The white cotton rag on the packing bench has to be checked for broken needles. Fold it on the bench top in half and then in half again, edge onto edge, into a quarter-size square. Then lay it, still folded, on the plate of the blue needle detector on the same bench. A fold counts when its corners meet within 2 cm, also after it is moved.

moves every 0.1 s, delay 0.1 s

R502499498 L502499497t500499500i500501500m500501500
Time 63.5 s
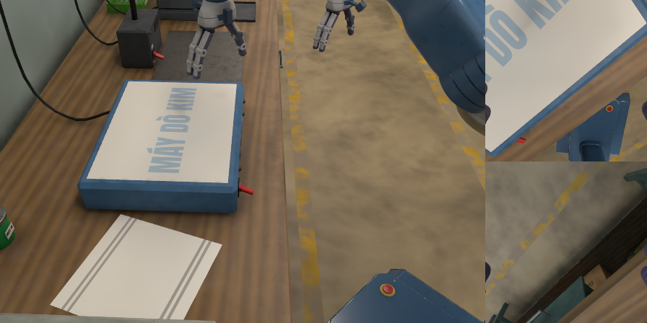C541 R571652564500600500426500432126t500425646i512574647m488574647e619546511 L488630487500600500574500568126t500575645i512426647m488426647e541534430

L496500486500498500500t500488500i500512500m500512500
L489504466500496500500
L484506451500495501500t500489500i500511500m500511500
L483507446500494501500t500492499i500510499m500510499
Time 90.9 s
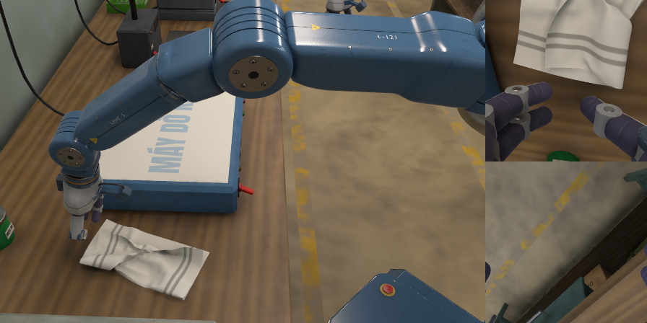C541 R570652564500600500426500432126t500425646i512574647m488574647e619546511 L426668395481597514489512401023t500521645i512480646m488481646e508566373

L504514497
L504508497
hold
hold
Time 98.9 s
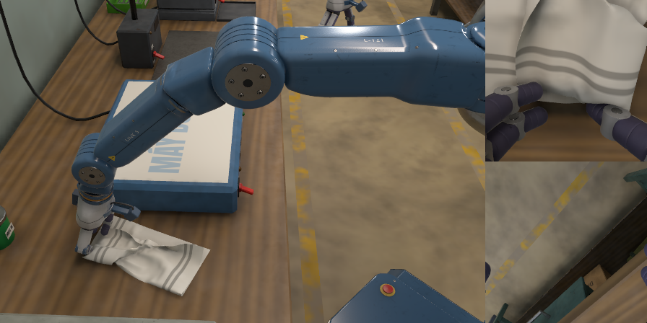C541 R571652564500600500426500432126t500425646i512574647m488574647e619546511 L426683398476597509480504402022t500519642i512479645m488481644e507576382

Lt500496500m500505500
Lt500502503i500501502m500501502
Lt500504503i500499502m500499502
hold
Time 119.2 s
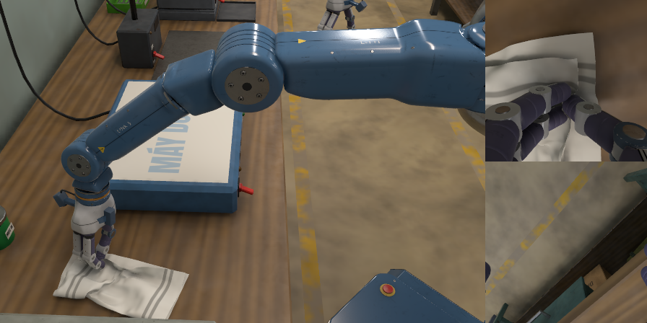C541 R571652564500600500426500432126t500425646i512574647m488574647e619546511 L431682386490598486541517590000t500506647i512496648m488495648e507578384

Lt500492497i500507497
hold
hold
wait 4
L505493497496498504500
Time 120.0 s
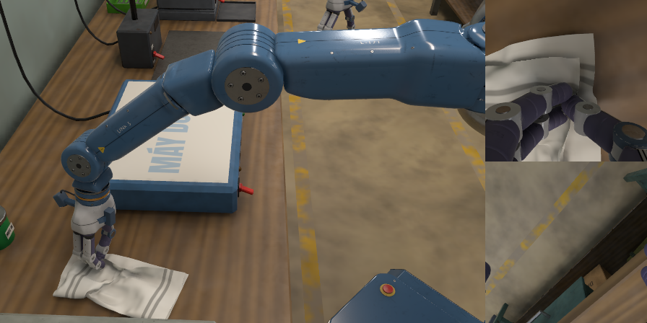C541 R571652564500600500426500432126t500425646i512574647m488574647e619546511 L431682386490598486541517590000t500505647i512497648m488495648e507578384

L504491499493496507500
L502491503490494509500
L500493506489493510500
L498495509488492510500
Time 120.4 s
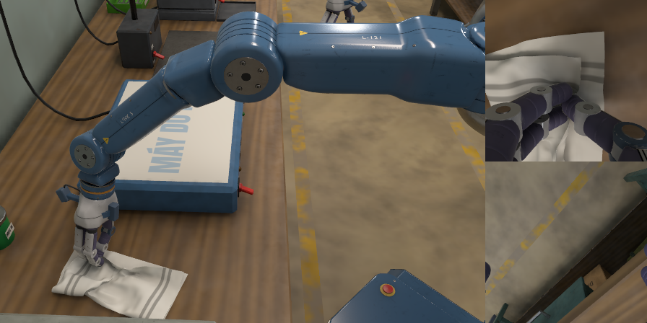C541 R570652564500600500426500432126t500425646i512574647m488574647e619546511 L430681387483596477535527590000t500505647i512497648m488495648e507575386

L498496508488492509500
L501497504492495505500
hold
L506495495499499501500
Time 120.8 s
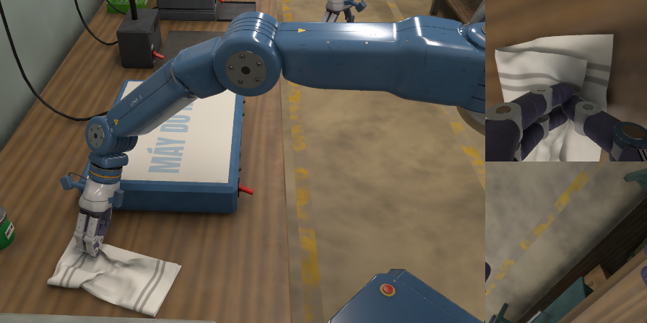C541 R570652564500600500426500432126t500425646i512574647m488574647e619546511 L427681392476589462523543587000t500505647i512497648m488495648e508579396

hold
hold
hold
L512496495499499500500t500490495i500508496m500508496
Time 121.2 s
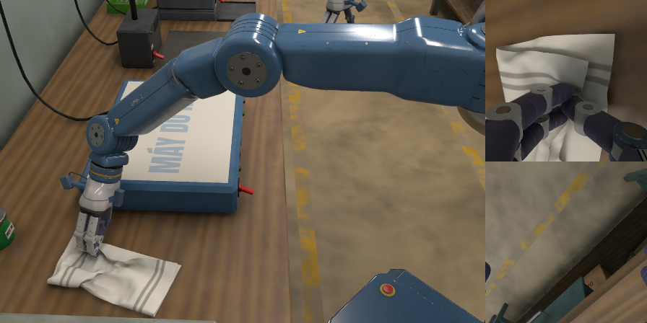C541 R571652564500600500426500432126t500425646i512574647m488574647e619546511 L427680392475589462523544587000t500505647i512497648m488495648e508579396

L518497494499499499500t500483491i500514493m500514493
L524497492498498498500t500475485i500520489m500520489
L527497491498498497500t500473483i500521488m500522488
L525496493499498497500t500474483i500521488
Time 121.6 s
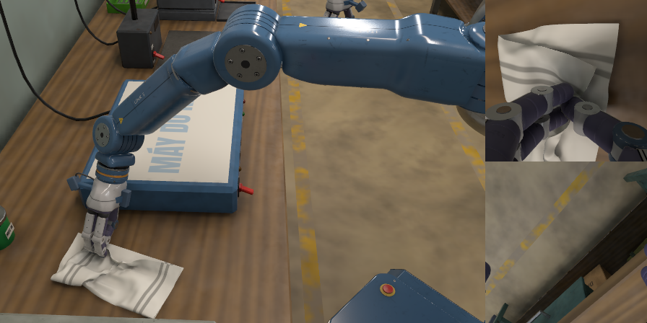C541 R570652564500600500426500432126t500425646i512574647m488574647e619546511 L432681392478589461523544587000t500504646i512498647m488496647e508575395

L521497493499498498500t500476484m500519489
L513497494t500486490i500510493m500511493
Lt500504498i500493499m500495499
Lt500516501i500488500m500487500
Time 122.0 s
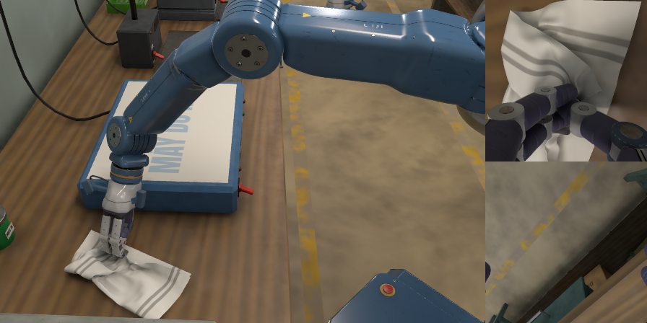C541 R570652564500600500426500432126t500425646i512574647m488574647e619546511 L440681391481589460523544587000t500501644i512501646m488499645e508570393

Lt500519502i500485501m500484501
Lt500522504i500479503m500481503
Lt500511502i500486502m500489502
Lt500503501i500494501m500496501
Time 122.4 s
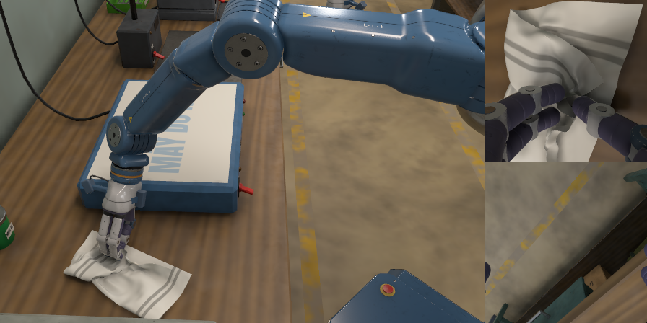C541 R570652564500600500426500432126t500425646i512574647m488574647e619546511 L440681391481589459523544587013t500517645i512488646m488485646e508570393

L504496495t500505500i500495500m500496500
L504491495500503499500t500506500
L504485495501507497500t500508500i500495500m500495500
L503482491501511496500t500516500i500484500m500485500
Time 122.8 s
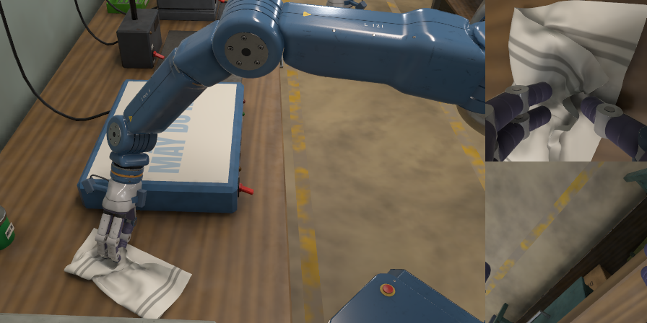C541 R570652564500600500426500432126t500425646i512574647m488574647e619546511 L440679391481590461526543586028t500524645i512479646m488478647e508567391

L502483487501514496500t500518500i500481500m500481500
L502486484502516495500t500514500
L502487483502517494500
L502489483502517494500i500496500
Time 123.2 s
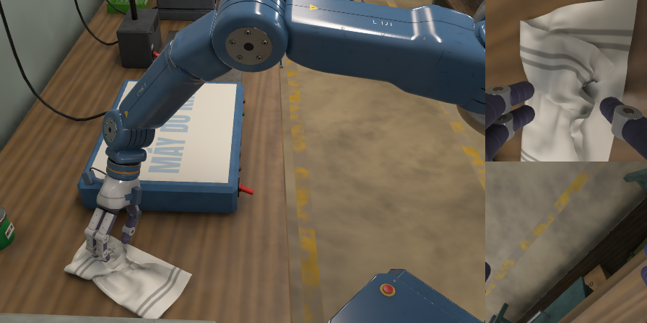C541 R571652564500600500426500432126t500425646i512574647m488574647e619546511 L439675388480592467544539581060t500540646i512463647m488463647e508562384

L502490483502517495500
L503492483502517495500
L503493484502518494500
L503495485502518494500
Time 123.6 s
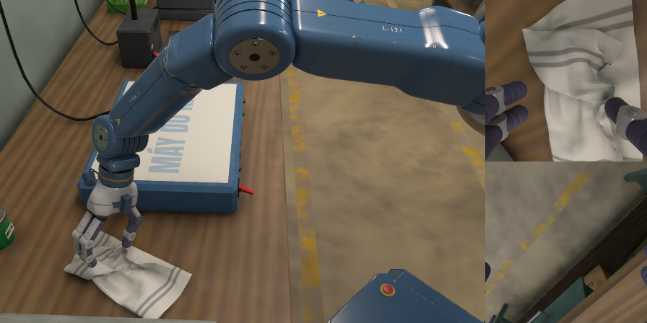C541 R570652564500600500426500432126t500425646i512574647m488574647e619546511 L439672382480595477569530566066t500542646i512459647m488459647e509560371

L502496485502517495500
L502496485503517495500
L503495486503517494500
L504495486502518494500
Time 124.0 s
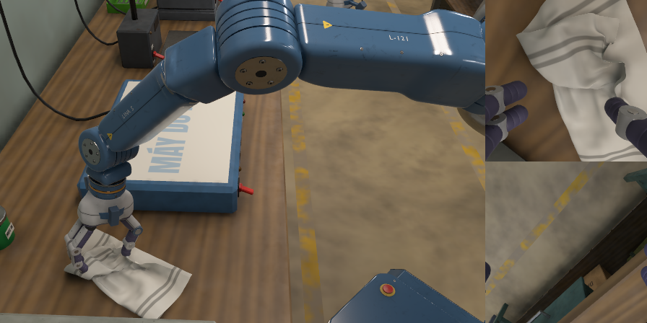C541 R570652564500600500426500432126t500425646i512574647m488574647e619546511 L438672378483598486586521547066t500542646i512459647m488459647e509561364

L504495486502518494500
L503496486502518494500
L503496486502518495500
L503496486502517495500
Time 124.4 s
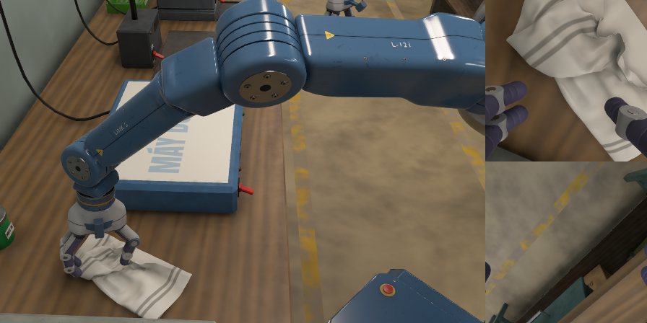C541 R571652564500600500426500432126t500425646i512574647m488574647e619546511 L437671375489599492596513526066t500542646i512459647m488459647e509563362

L503495486502517494500
L503495486502518494500
L504495488502517495500
L505496491501511497500
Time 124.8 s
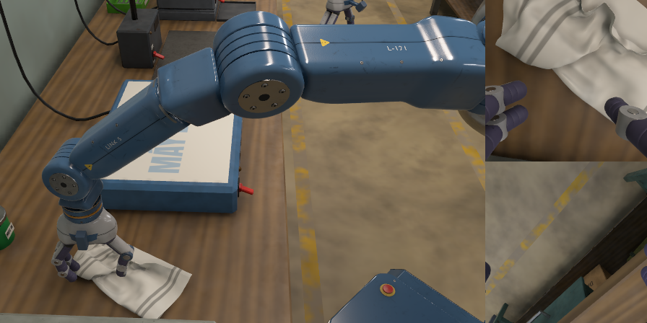C541 R570652564500600500426500432126t500425646i512574647m488574647e619546511 L436671370496600498600504500066t500542646i512459647m488459647e509567363

hold
hold
L505495496500499500500
hold
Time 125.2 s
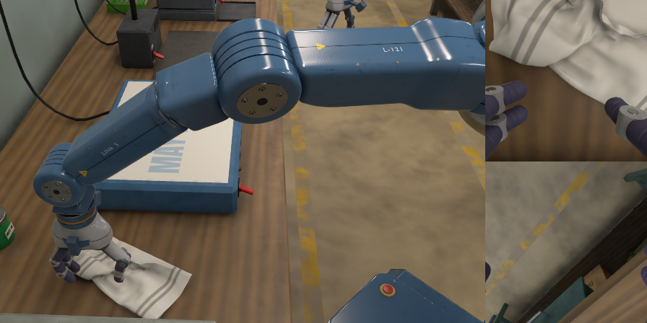C541 R570652564500600500426500432126t500425646i512574647m488574647e619546511 L436671369498600500600502490066t500542646i512459647m488459647e508569363

hold
L502499501494504502500t500501500i500499500m500499500
L499502505489508504500
L497504508487510505500
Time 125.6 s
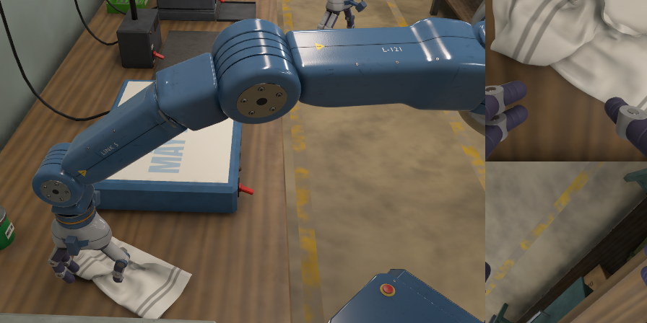C541 R570652564500600500426500432126t500425646i512574647m488574647e619546511 L435672370497600496599503486067t500542646i512459647m488459647e508569367

L496504508487509505500i500499500m500499500
L497504506488509505500
L498505504489508505500
L500506501492506504500
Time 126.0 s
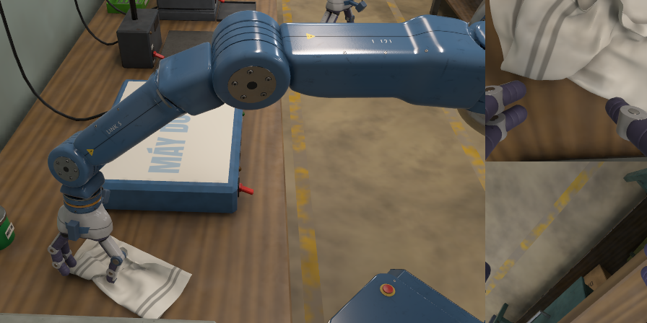C541 R570652564500600500426500432126t500425646i512574647m488574647e619546511 L432675374490598481596505473068t500543646i512458647m488458647e507571375

L501506500494504503500
L503507499
L504507497
L505505496
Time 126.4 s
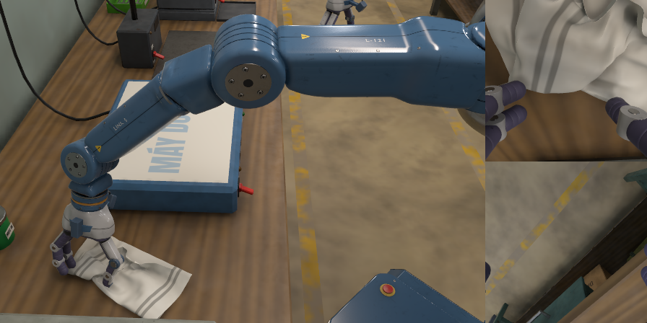C541 R571652564500600500426500432126t500425646i512574647m488574647e619546511 L430679375484595473594506466068t500543646i512458647m488458647e507575380

L505504496
hold
L506497496t500503500i500497500m500497500
L507497495t500503500
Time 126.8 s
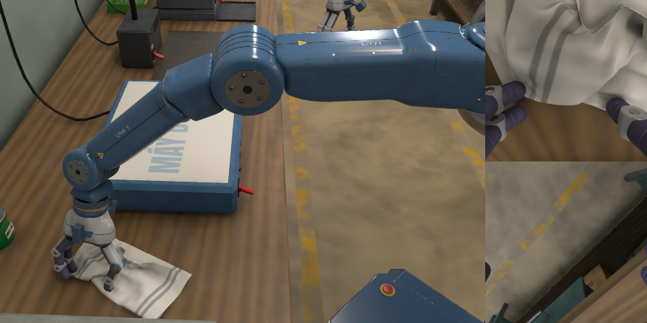C541 R571652564500600500426500432126t500425646i512574647m488574647e619546511 L429682376484595474594506466068t500543646i512458647m488458647e507578382

L507497495499500500500t500506500i500495500m500495500
L508497494499501500500t500507500
L508497494t500509500i500495500m500495500
L508496493t500509500
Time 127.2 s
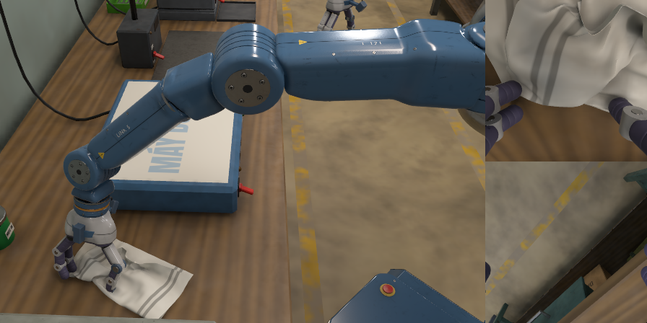C541 R571652564500600500426500432126t500425646i512574647m488574647e619546511 L430682375484595473593505465077t500547645i512454647m488454647e507577381

L508497494499500500500t500510500i500495500m500495500
L508497494
L508496495t500508499i500495500m500495500
L507496494500500501500
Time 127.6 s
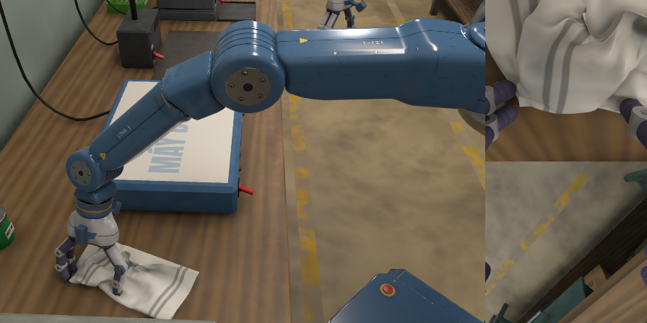C541 R571652564500600500426500432126t500425646i512574647m488574647e619546511 L431683375485595473593505464090t500556646i512449647m488449647e507576381

L507496495500501501500t500506499i500495500m500495500
L507496495t500501500
L507496494499500500500t500501501i500495500m500495500
L507496494499500500500t500499501i500496500
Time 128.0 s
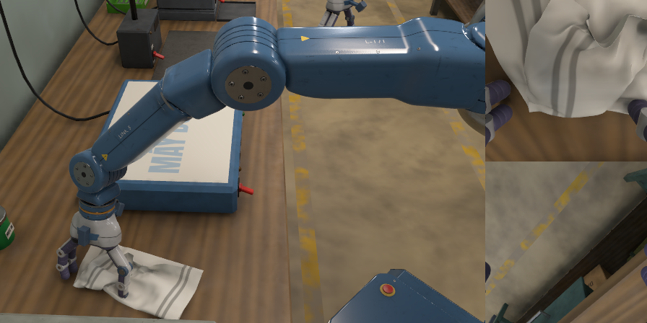C541 R570652564500600500426500432126t500425646i512574647m488574647e619546511 L432683374484595474593505463101t500562645i512445647m488445647e507574379

L507496495
hold
L505496496
L505492496
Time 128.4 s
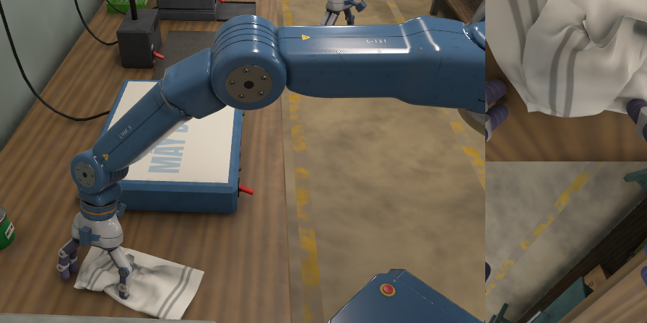C541 R571652564500600500426500432126t500425646i512574647m488574647e619546511 L433682374484595473593505463103t500561646i512441647m488441647e507574379

L505487496
L506482497500500500500t500499500
L509479498501500499500t500492500i500505500m500505500
L513480501503500498500t500486500i500511500m500511500
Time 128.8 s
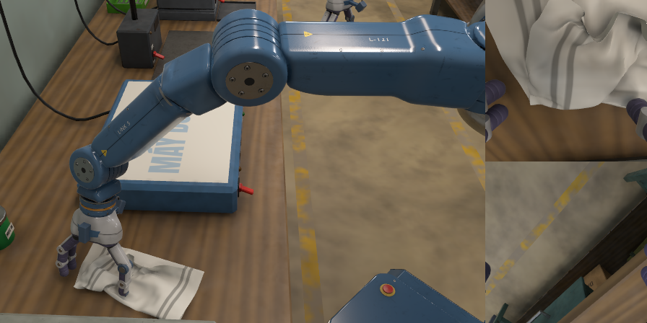C541 R570652564500600500426500432126t500425646i512574647m488574647e619546511 L434678374484595474592505462103t500561646i512441647m488441647e507568375

L517483504505501497500t500488500i500511500
L520486506507501496500i500511500m500511500
L523488508508501495500t500496500i500511500m500510500
L525489509509502494500t500497500i500504500m500504500
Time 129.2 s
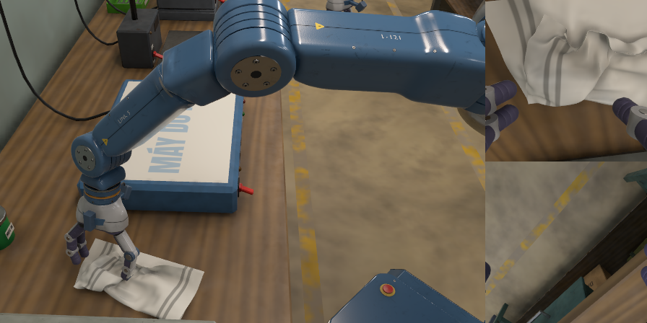C541 R570652564500600500426500432126t500425646i512574647m488574647e619546511 L438673377488597481592504461080t500549646i512452647m488452647e508563370

L526488510509502494500t500495500i500505500m500505500
L526488510510502494500t500502500i500502500m500502500
L525489509509501494500t500494500i500509499m500510499
L518492503506500496500t500496500i500502500m500502500
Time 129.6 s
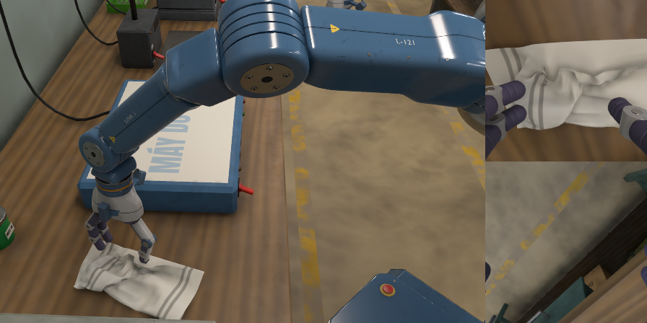C541 R570652564500600500426500432126t500425646i512574647m488574647e619546511 L448670385496600497591502458070t500546646i512459647m488459647e511559359

Lt500489499i500507499m500507499
L506496496t500498500i500497500m500497500
hold
L506497494499501500500t500495500i500506500m500506500
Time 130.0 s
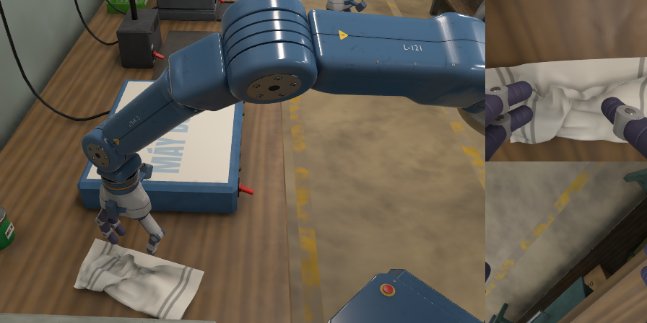C541 R570652564500600500426500432126t500425646i512574647m488574647e619546511 L450669386499600501591502458058t500538645i512464646m488464646e512558357

L508500487500503501500t500488500i500512500m500512500
L510504481501506501500
L511506477501507501500t500488500i500512500m500512500
L511506477501507502500t500494498i500505499m500505499
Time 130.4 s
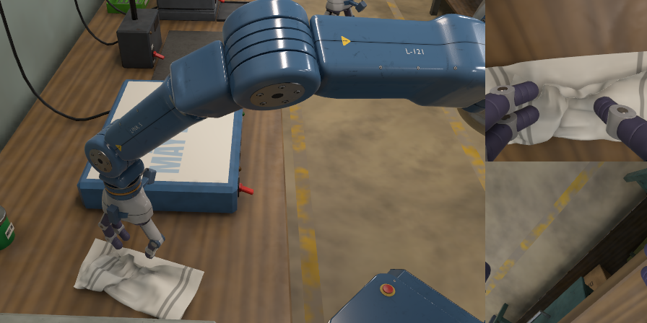C541 R571652564500600500426500432126t500425646i512574647m488574647e619546511 L451671384498600501588503453043t500530646i512471647m488471647e513560354

L512505477501508502500t500496500i500504500m500504500
L513504477501508502500t500493498i500505499m500505499
L513504477500508501500t500484495i500512497m500512497
L513504478500507501500t500497500i500503500m500503500
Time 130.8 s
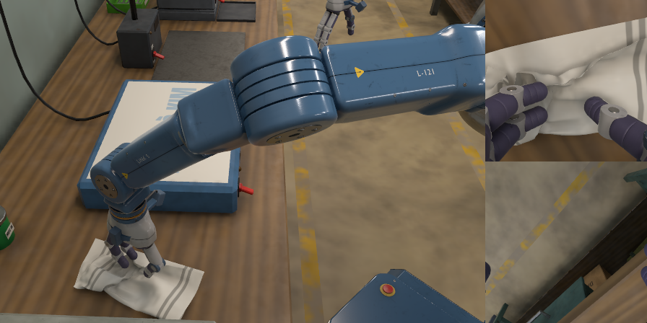C541 R570652564500600500426500432126t500425646i512574647m488574647e619546511 L454676375495600504581506442026t500522644i512478646m488478646e517567341

L511500484500504501500t500504502i500498501m500498501
hold
hold
L508492495500500500500
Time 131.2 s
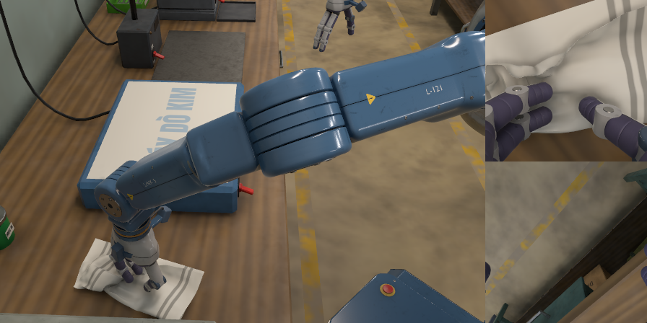C541 R570652564500600500426500432126t500425646i512574647m488574647e619546511 L455679372494600504578507438025t500522645i512479646m488479646e518570338

hold
hold
hold
hold
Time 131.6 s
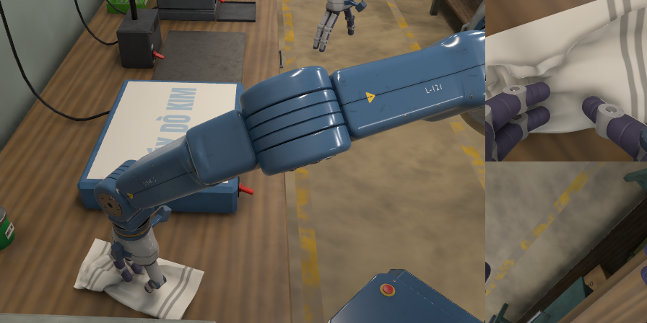C541 R570652564500600500426500432126t500425646i512574647m488574647e619546511 L455679372494600504578507438027t500523645i512478646m488479646e518570338

L509492495
L510491494
hold
hold
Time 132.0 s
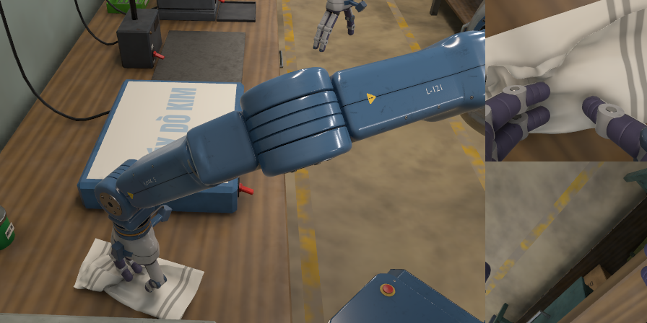C541 R570652564500600500426500432126t500425646i512574647m488574647e619546511 L455679372494600504578507438027t500523645i512478646m488479646e518570338

hold
hold
L508498495
L508503495
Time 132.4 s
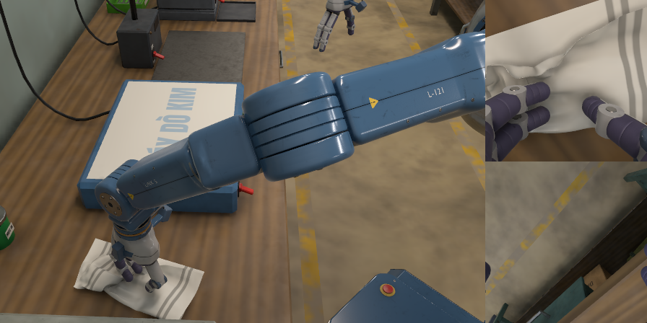C541 R570652564500600500426500432126t500425646i512574647m488574647e619546511 L455679372495600505578507438027t500523645i512478646m488479646e518570338

L508504495
L507502495500500501500t500503500i500497500m500497500
L506498496501500501500
L506495496t500506500i500495500m500495500
